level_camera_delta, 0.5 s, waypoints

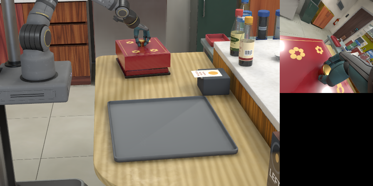R 2 628 2095, 2 100 2, 81 -3 58, 15, tips 13 23 104, 20 51 106, 5 50 105. Base. Camera 745, -1 39 92, 100 1 0

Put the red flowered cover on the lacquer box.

R500514500500500500485t500513497i498491497m501496498 B500500500
